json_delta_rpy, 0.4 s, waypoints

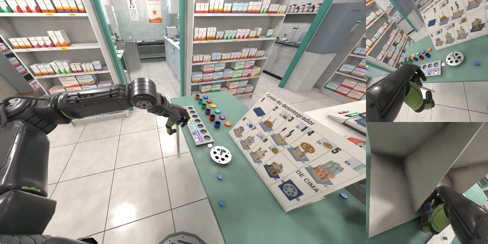R 483 -450 0, 0 0 -100, 33 95 0, 20, tips 16 22 107, 17 71 108, 6 43 74, -10 40 66, -21 39 59. L 453 99 201, 0 0 -100, -82 57 0, 17, tips 17 -25 107, 17 -69 108, 6 -44 74, -10 -40 66, -22 -39 60. Base. Camera 106 14 551, 74 14 -65, 19 -98 0

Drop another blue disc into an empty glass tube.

{"right": {"position": {"x": 0.0, "y": -0.1, "z": 0.2}, "grip": 0.10, "thumb": {"thumb_x": 0.8, "thumb_y": 5.9, "thumb_z": 0.1}, "index": {"index_x": 0.5, "index_y": -8.7, "index_z": -0.7}, "middle": {"middle_x": -0.5, "middle_y": 0.0, "middle_z": 0.4}, "ring": {"ring_x": 0.0, "ring_y": -0.1, "ring_z": 0.0}, "little": {"little_x": 0.6, "little_y": 0.1, "little_z": -0.5}}, "left": {"position": {"x": -0.1, "y": 0.0, "z": 0.1}, "rotation": {"roll": 0.0, "pitch": 0.1, "yaw": 0.0}, "thumb": {"thumb_x": -0.3, "thumb_y": 0.4, "thumb_z": 0.4}, "index": {"index_x": -0.5, "index_y": -0.3, "index_z": -0.7}, "middle": {"middle_x": 0.0, "middle_y": 0.0, "middle_z": 0.1}, "ring": {"ring_x": 0.0, "ring_y": 0.0, "ring_z": 0.1}, "little": {"little_x": 0.2, "little_y": 0.0, "little_z": 0.1}}, "base": {"forward": 0.2, "left": 0.0, "turn_left": 0.0}}
